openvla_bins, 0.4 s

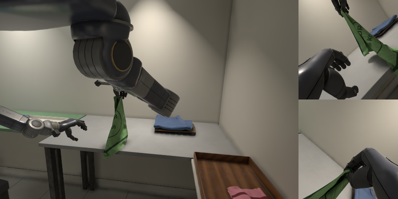R -188 -8 1017, -5 77 64, -6 -64 76, 0, tips 15 51 119, 19 58 126, 3 55 124, -12 51 122, -27 52 109. L -382 190 922, 32 68 66, -46 72 -53, 54, tips 15 -12 124, 21 -81 125, 4 -81 125, -13 -82 121, -28 -84 109. Base. Camera 1259, 2 -98 -21

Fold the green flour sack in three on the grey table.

130 125 145 128 128 128 0 128 128 128 128 128 128 128 128 128 128 128 128 128 128 128 128 128 128 128 128 128 145 128 128 128 128 128 128 128 128 128 128 128 128 128 128 128 128 128 128
